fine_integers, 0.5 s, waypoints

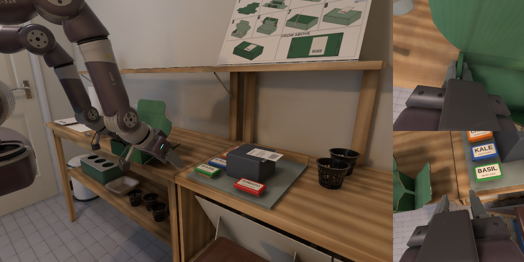R 452 -271 858, 69 0 -72, 0 -100 0, 50. L 530 87 829, 74 5 -67, 1 -100 -7, 15. Base. Camera 10 -759 1134, 73 63 -27, 64 -76 -3
45245,-27061,85802,-29131,33,-11700,5019,52985,8748,82931,-28149,286,-12422,1464,0,0,0

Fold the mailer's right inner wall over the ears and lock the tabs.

47330,-27120,85607,-29181,-168,-11509,5019,52965,8781,81800,-27934,479,-12591,1055,5,-5,-1
